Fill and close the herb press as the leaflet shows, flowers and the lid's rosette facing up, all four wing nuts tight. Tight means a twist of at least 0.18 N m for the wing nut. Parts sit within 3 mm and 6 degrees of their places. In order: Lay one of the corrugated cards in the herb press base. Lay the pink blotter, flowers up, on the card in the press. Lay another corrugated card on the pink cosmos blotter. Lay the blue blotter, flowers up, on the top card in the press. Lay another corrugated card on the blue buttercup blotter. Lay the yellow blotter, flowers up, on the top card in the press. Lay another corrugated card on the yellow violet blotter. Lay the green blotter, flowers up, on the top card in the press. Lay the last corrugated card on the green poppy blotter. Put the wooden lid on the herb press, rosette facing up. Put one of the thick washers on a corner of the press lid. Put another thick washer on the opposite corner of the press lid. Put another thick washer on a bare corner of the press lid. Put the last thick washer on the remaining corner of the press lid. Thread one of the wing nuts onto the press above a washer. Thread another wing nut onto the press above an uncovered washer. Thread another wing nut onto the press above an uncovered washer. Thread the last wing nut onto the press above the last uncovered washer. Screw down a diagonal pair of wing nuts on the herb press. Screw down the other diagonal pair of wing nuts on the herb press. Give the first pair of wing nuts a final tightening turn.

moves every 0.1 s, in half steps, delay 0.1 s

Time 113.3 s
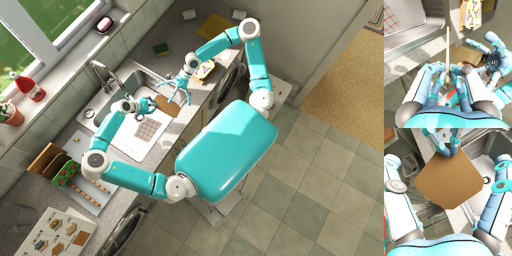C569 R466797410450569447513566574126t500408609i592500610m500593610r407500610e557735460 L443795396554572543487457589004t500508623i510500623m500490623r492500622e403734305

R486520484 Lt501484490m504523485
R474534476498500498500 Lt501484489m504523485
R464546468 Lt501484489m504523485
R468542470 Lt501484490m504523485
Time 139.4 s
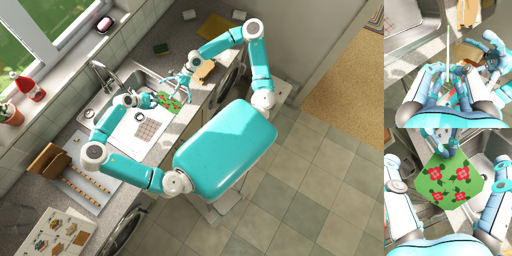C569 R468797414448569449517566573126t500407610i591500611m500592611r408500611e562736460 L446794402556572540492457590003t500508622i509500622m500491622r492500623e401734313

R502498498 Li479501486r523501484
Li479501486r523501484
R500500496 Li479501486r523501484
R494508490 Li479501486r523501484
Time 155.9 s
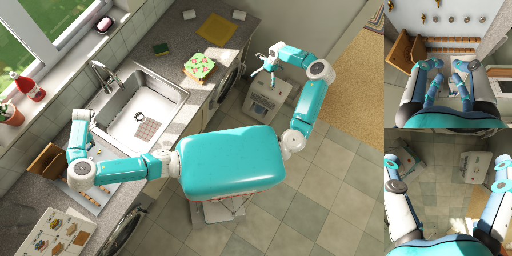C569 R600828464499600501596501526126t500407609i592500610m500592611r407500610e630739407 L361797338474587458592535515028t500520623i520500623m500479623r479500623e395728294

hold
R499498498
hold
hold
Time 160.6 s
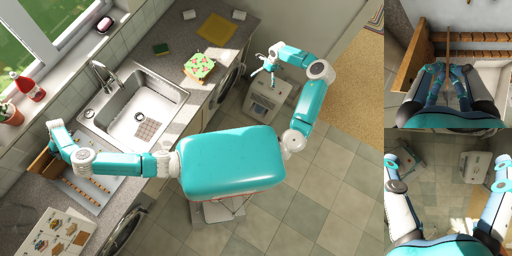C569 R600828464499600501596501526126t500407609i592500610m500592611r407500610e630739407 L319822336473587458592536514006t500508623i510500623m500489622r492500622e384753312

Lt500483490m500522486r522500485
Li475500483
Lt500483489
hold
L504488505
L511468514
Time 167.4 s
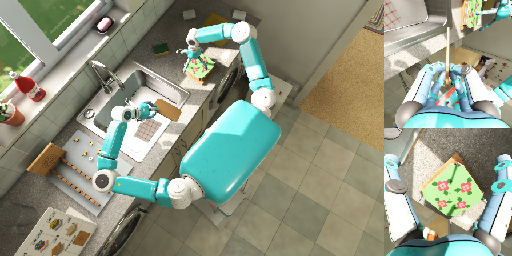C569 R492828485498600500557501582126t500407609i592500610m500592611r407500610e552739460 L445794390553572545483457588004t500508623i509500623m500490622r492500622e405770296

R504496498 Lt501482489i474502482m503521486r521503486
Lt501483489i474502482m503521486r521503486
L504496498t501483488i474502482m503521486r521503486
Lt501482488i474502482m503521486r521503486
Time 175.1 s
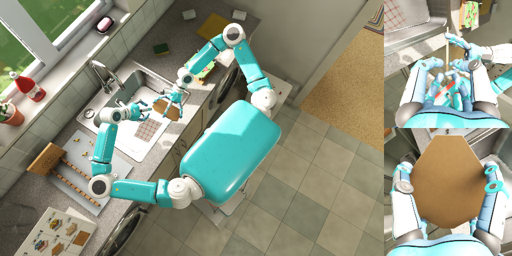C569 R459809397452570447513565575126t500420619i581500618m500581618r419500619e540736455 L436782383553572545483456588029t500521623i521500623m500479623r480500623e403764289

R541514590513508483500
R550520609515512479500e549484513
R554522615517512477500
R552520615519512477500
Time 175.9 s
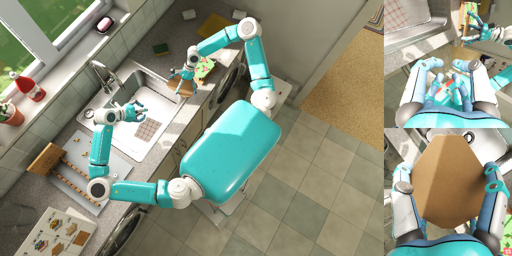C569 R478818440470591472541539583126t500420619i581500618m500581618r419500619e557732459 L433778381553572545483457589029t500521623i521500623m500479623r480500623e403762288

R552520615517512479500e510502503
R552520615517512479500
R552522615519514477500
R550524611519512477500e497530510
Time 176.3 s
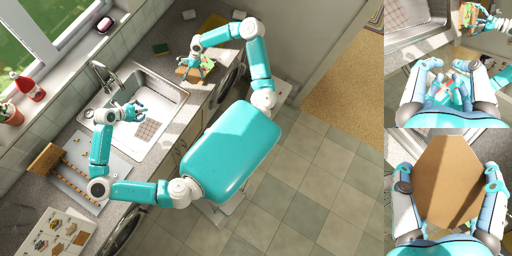C569 R490823467484598486553520582126t500420619i581500618m500581618r419500619e560733460 L433778381553572545483456589029t500521623i521500623m500479623r480500623e403762288

R549528607517512479500
R538536582513510485500
R520540543509504490500
R507532514
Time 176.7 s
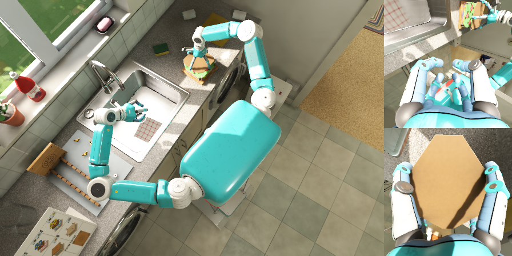C569 R500829487497600498561503579126t500420619i581500618m500581618r419500619e558740462 L433778381553572545483457589029t500521623i521500623m500479623r480500623e403762288

hold
hold
R502496498i489501505m499489505r512501505
hold
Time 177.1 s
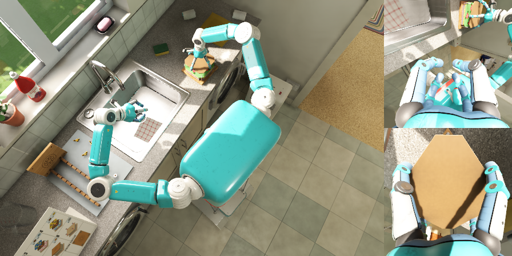C569 R501835491500600500562500579126t500420619i581500618m500581618r419500619e556743462 L433778381553572545483457589029t500521623i521500623m500479623r480500623e403762288

hold
R502510496
R502524494498502500500
R502534494
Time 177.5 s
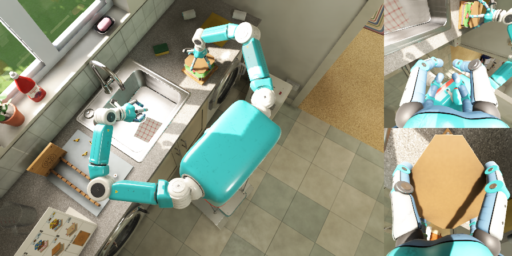C569 R501836491500600500562500579126t500420619i581500618m500581618r420500619e556743462 L433778381553572545483457589029t500521623i521500623m500479623r480500623e403762288

R500534498500500500500
R500528498
R502518498
R502508500
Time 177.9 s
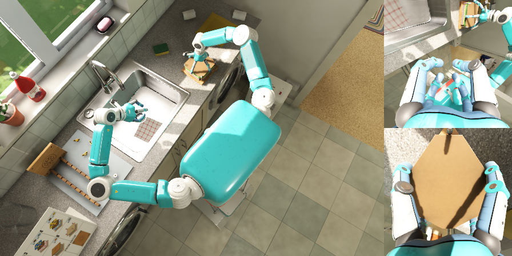C569 R501843490501600500562500578126t500420619i581500618m500581618r420500619e555748463 L433778381553572545483457589029t500521623i521500623m500479623r480500623e403762288

hold
hold
R502496498
Rt500505503i491501504m499492504r509501504
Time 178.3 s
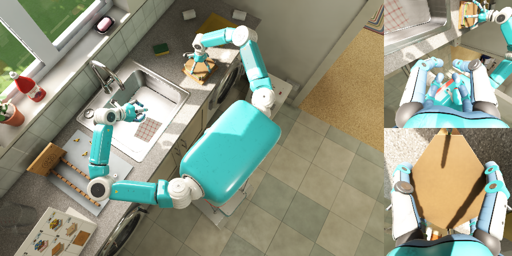C569 R502845490500600500562500578126t500420619i581500618m500581618r420500619e554749463 L433778381553572545483457589029t500521623i521500623m500479623r480500623e403762288

Rt500502501i497500501m500497501r503500501
R502494498t500499499i501500499m500501499r499500499
Rt500498498i502500498m500502498r498500498
R500490500t500497498i503500498m500503498r497500498
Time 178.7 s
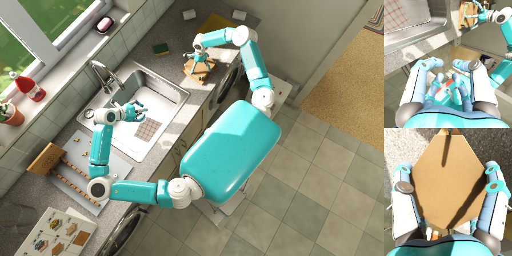C569 R502844490500600500562500578126t500419618i582500618m500582618r419500618e554749463 L433778381553572545483457589029t500521623i521500623m500479623r480500623e403762288

R502478500t500496497i504500497m500504497r496500497
R502464498t500490493i510500493m500510493r490500493e504474496
R502446496i509500494m500509494
R502434496
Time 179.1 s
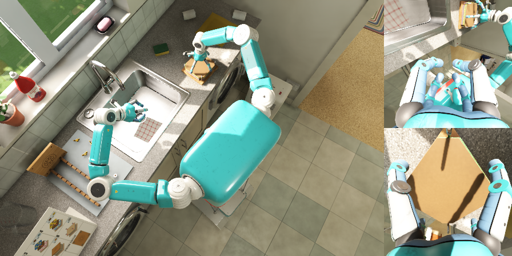C569 R502840490500600500562500578126t500414614i586500614m500586614r414500615e555746463 L433778381553572545483457589029t500521623i521500623m500479623r480500623e403762288

R504440498
R504456498t500499499 L502498498
R502476498
R500490498
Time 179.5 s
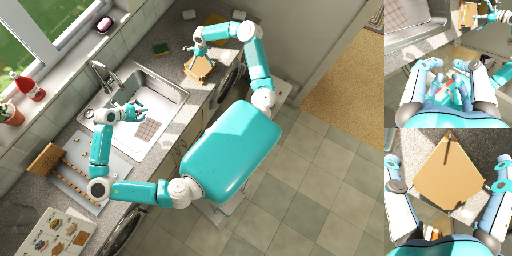C569 R502829490500600500562500578126t500408610i592500610m500593610r409500611e559739462 L433778381553572545484457589029t500521623i521500623m500479623r480500623e403762288

hold
hold
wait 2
R502498498502500500500
hold
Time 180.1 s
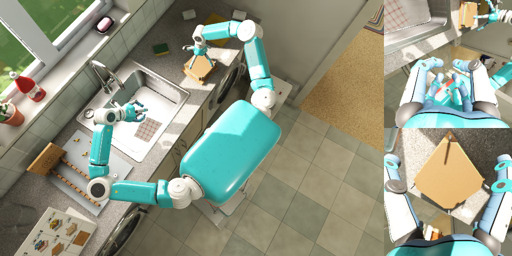C569 R502828490500600500562500578126t500407610i592500610m500593610r409500611e559739462 L433778381553572545483457589029t500521623i521500623m500479623r480500623e403762288

hold
R502496500
Rt500503502i498500502m500497502r500500501
Rt500509508i491500507m500491507r507500506
Rt500515511i484500511m500484511r514500510
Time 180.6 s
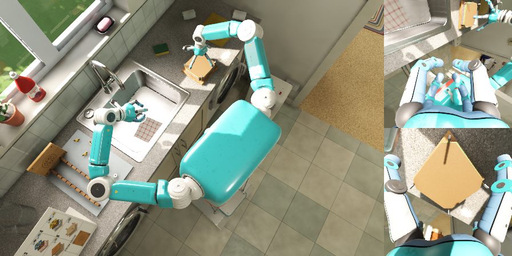C569 R502828490500600500562499578126t500409610i592500611m500592611r409500611e559738462 L433778381553572545483457589029t500521623i521500623m500479623r480500623e403762288

Rt500517511i482500511m500483511r517500511
Rm500487508r513500508
Rr508500504
hold
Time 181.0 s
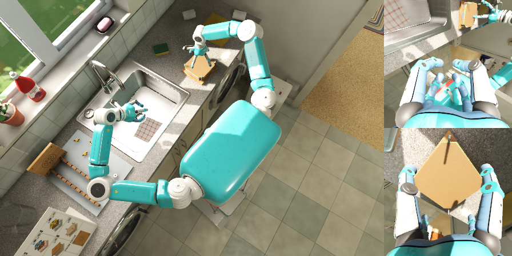C569 R502828490500600500562499578126t500426622i575500622m500575622r425500622e559739462 L433778381553572545483457589029t500521623i521500623m500479623r480500623e403762288

hold
R511482485500492500500t500504500i495500500m500495500r505500500 L488498491494502508500t500504500i504500500m500496500r496500500
R524462471500482500500t500512500i487500500m500487500r512500500 L473498483487504517500t500506500i506500500m500494500r494500500
R540436454500470500500i488500500r512500500e566466495 L455500472480506529500m500495500
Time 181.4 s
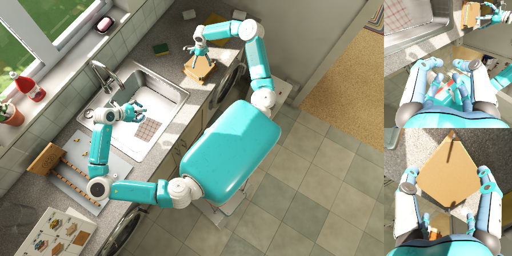C569 R503826488500600500559499581126t500430623i570500623m500570624r430500624e560737461 L431778380551575542486459590032t500522623i522500623m500477623r478500623e403761288

R551420439500462500500t500510500i489500500m500490500r511500500 L442502463474508539500
R558410433500456500500t500507500i489500500m500490500r511500500 L432502458468508542500
R555414437498458500500t500506500i488500500m500489500r511500500 L430502456468508544500
R543434448498466500500t500505500i488500500m500490500r511500500 L430504458468510544500
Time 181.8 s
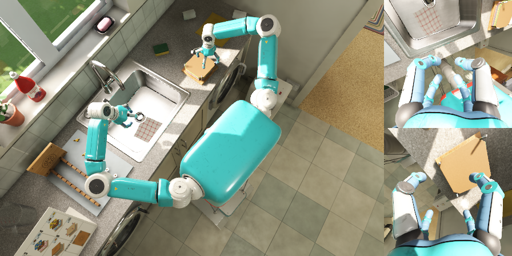C569 R514809476500600500533500594100t500443623i555500623m500556624r445500624e577729459 L417780372529593522501476597040t500527623i527500623m500474623r474500623e404753290

R530454463500478500500t500505500i488500500m500490500r511500500 L434504461470510541500
R515474481500488500500t500507500i488500500m500489500r511500500 L450502469476506533500
R504490494t500508500i488500500m500489500r511500500 L465500478485504523500e504478502
Rt500509500i488500500m500488500r512500500 L483500489491502512500e504482500
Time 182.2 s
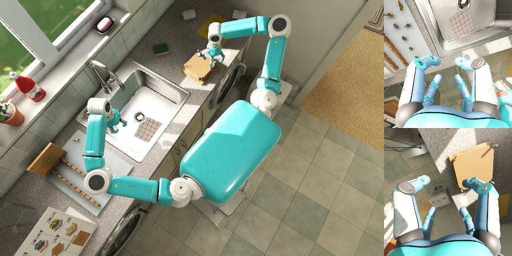C569 R519801469499600500519500598081t500450623i541500623m500544624r457500624e588726456 L404781364503600502511497599040t500527623i527500624m500473623r474500623e405746292

Rt500509500i488500500m500488500r512500500
Rt500510500i488500500m500487500r513500500
Rt500512500i487500500m500486500r513500500
Rt500512500i494500500m500487500r509500500
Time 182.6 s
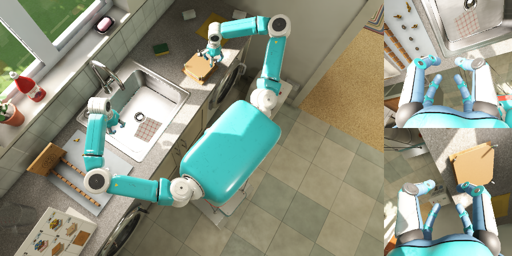C569 R519801469500600500519500598056t500461623i528500623m500530624r471500624e588726456 L402781363500600500511500599040t500527623i527500624m500473623r474500623e405744292

Rt500513499i494500499m500493499r507500499
Rt500513499m500495499r505500499
Rt500503499i493500498m500493498r507500498 L502498500
Rt500506498i486500495m500486495r514500495
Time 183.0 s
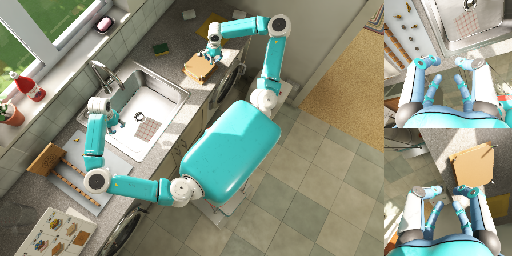C569 R519801469500600500519500598031t500477623i521500623m500521623r479500623e588726456 L402781363500600500511500599040t500527623i527500624m500473623r474500623e405744292

Rt500502500i501500500m500499500r501500500
Rt500506498i495500498m500494497r506500497
Rt500500501i506500502m500507502r493500502
Rt500501500i498500500m500500499r501500500 L504496500 B500501499
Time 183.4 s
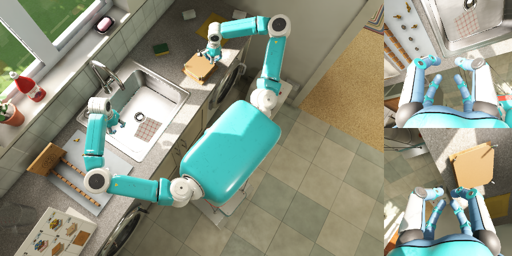C569 R519801469500600500519500598020t500481621i515500621m500514621r486500621e588726456 L402781363500600500511500599040t500527623i527500624m500473623r474500623e405744292

Rt500504498i492500497m500494497r506500497 B499501495
R502498500t500508496i487500494m500487494r513500494 B498501488
Rt500499501i502500501m500503502r497500501 B497500481
Rt500496503i510500504m500510504r490500504 B496500476
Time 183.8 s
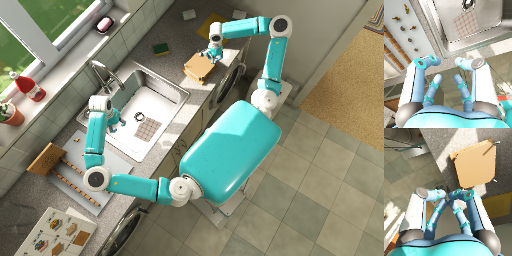C569 R521801469500600500521500598013t500484620i510500619m500510619r490500619e590726455 L403782365500600500513500599040t500527623i527500624m500473623r474500623e405744294

R506496498 L502496498500502502500 B495499471
B495498465
L502498500 B494497461
B493496455
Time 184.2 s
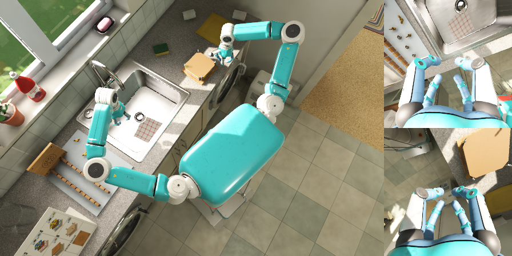C569 R536800467500600500530500595025t500480623i519500623m500519623r481500623e601726448 L408781375500600500523500597040t500527623i527500624m500473623r474500623e403744303

B492495449
L502498500 B492493442
R502498500 B491492436
L500498502 B490490429
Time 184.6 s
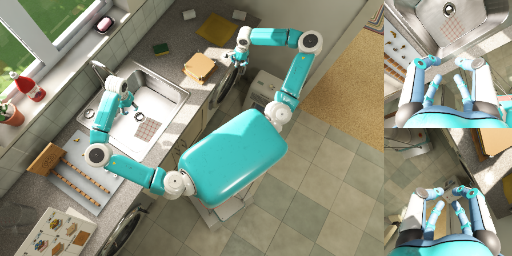C569 R557800462499600500543500590026t500480623i520500623m500520623r481500623e618726435 L417781388500600500537500593040t500527623i527500624m500473623r474500623e402744317

B489489422
R501496498500502500500 B489487414
L500498500 B490485405
L503498503 B490484399
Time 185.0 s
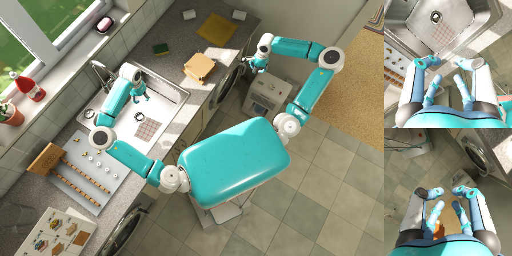C569 R582800451500600500559500581026t500480623i520500623m500520623r481500623e636726414 L431781403500600500552500585040t500527623i527500624m500473623r474500623e404744335

R503500501 B490482398
B490480395
B490478395
B488475396
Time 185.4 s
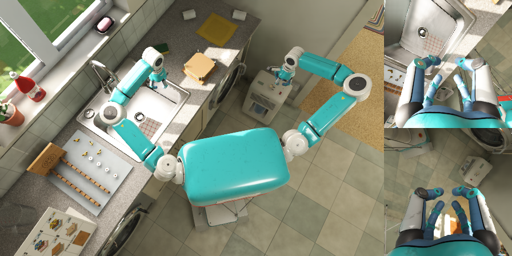C569 R611800431499600500577500564026t500480623i520500623m500520623r480500623e655726383 L454781421500600500571500570040t500527623i527500624m500473623r474500623e411744362

B488473390
B488471388
L503498500 B488468391
B487466391
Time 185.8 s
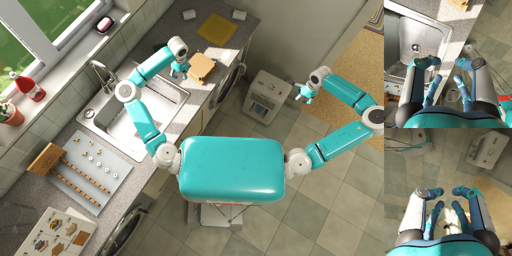C569 R636801406499600500590500544026t500480623i520500623m500520623r480500623e666726348 L480781434499600500586500551040t500527623i527500624m500473623r474500623e424744387

R500498500 B487464390
B487461392
B487459394
B487457395
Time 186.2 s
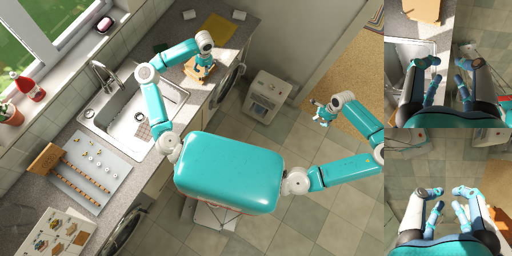C569 R653801376500600500598500521026t500480623i520500623m500520623r480500623e669726312 L510781441500600500596500529040t500527623i527500624m500473623r474500623e443744408

B487454400
B487451409
B487449410
B488447410
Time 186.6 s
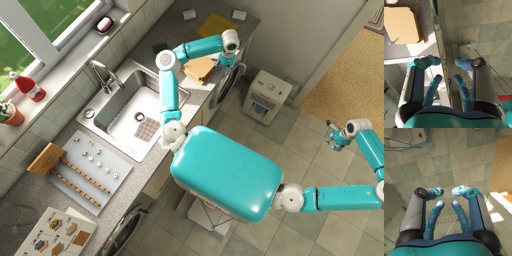C569 R662801345500600500600500498026t500480623i520500623m500520623r480500623e663726279 L537781441500600500600500506040t500527623i527500624m500473623r474500623e465744424

B489444419
B489441434
B489440435
B491439428
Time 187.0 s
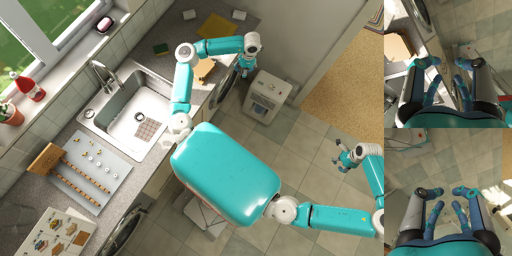C569 R665801322500600500598501481026t500480623i520500623m500520623r480500623e653726254 L558782438499600500599501489040t500527623i527500624m500473623r474500623e485744433

R500496494500500500500 B494437431
B497435435
B500435439
B504434452
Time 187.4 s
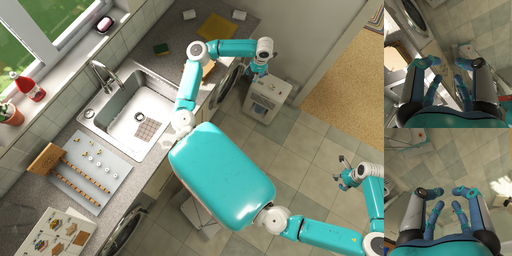C569 R662801299500600500594500467026t500480623i520500623m500520623r480500623e642726237 L574781430500600500597500474040t500527623i527500624m500473623r474500623e499744436

R504500499 L502496498 B507431489
R501500508500498500500 L499500506 B506430510
R494494509 B504430513
L488494498 B500431505
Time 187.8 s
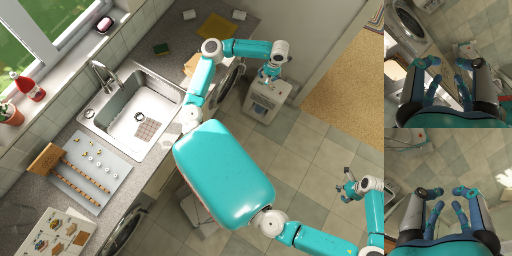C569 R664801293499600500593501462026t500480623i520500623m500520623r480500623e635726226 L582782428499600500595501469040t500527623i527500624m500473623r474500623e515744439

R497496492 L495494493 B491433491
B482434500
B471435515
R490492499 B461436526
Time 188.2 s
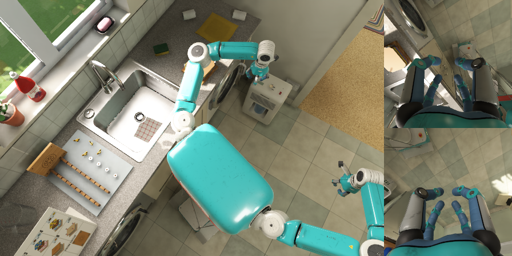C569 R660801298499600500595501469026t500480623i520500623m500520623r480500623e638726231 L568782426499600500597501476040t500527623i527500624m500473623r474500623e499744434

B452438535
R498498496500500500500 L496494494 B446441541
L500498500500498500500 B441444548
B441447549
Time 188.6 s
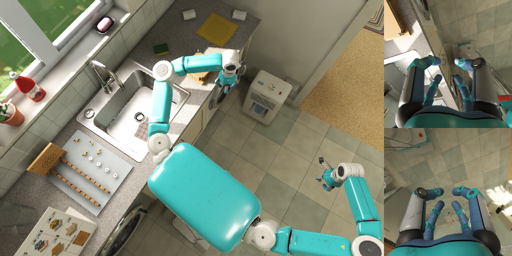C569 R641801304499600500599501487026t500480623i520500623m500520623r480500623e633726234 L528781413500600500600500494040t500527623i527500624m500473623r474500623e463744410

R498496500 B443450547
B447453544
B454457537
B462458530
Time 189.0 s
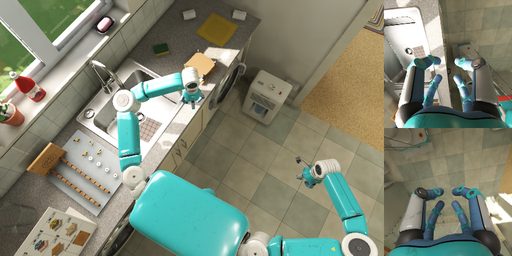C569 R621800306500600500600500506026t500480623i520500623m500520623r480500623e627726237 L488781392500600501599500514040t500527623i527500624m500473623r474500623e424744376

B471459519
B481461505
hold
R504500502 L504500506
